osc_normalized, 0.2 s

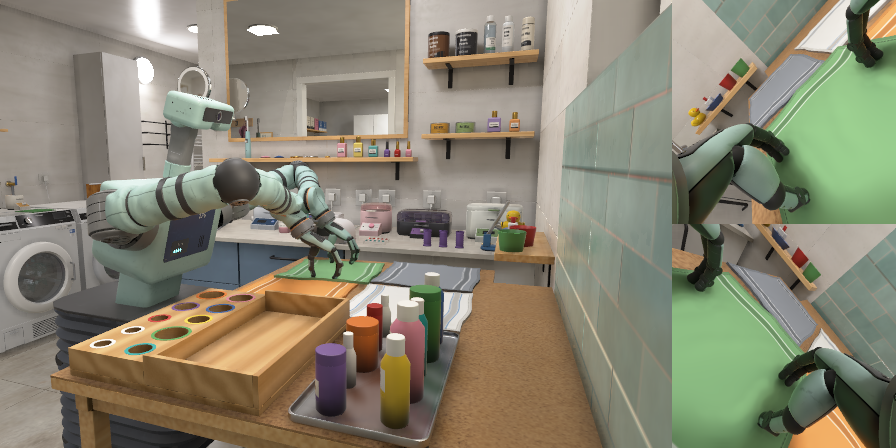R 481 87 17, 0 0 -100, 100 7 0, 46, tips 13 10 104, 18 68 105, 3 69 106. L 470 263 17, 0 0 -100, -100 -7 0, 46, tips 12 -10 104, 18 -69 105, 4 -69 105. Base. Camera 893 -1004 307, -33 94 -14, 94 33 0

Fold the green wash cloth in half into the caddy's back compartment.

[-0.003, -0.004, -0.028, 0.000, 0.000, 0.000, -0.14, 0.000, 0.000, 0.000, 0.000, 0.000, 0.000, 0.000, 0.000, 0.000, 0.001, -0.003, -0.030, 0.000, 0.000, 0.000, -0.14, 0.000, 0.000, 0.000, 0.000, 0.000, 0.000, 0.000, 0.000, 0.000, 0.000, 0.000, 0.000]
